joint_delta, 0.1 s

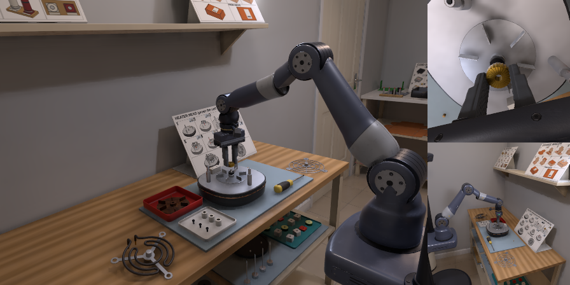R joints -1 46 64 0 69 -167, 609 6 138, 0 0 -100, 22 98 0, 28. Torso joints 539. Base. Camera -108 803 571, 67 -67 -31, -72 -69 -5

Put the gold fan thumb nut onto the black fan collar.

R501502504500494500472 B500500500
